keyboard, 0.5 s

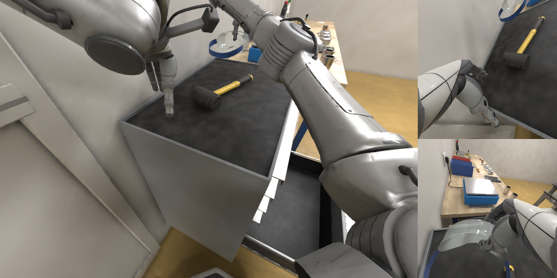R 139 163 828, -17 94 29, 87 0 50, 38, tips 14 22 134, 25 76 135, 7 77 135, -11 74 131. L -96 197 354, 0 100 0, 30 0 -95, 104, tips 9 10 133, 25 -112 135, 6 -113 135, -11 -113 131. Camera 905, 0 69 73, 100 0 0

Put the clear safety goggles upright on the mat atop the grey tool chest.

R> f35 x15
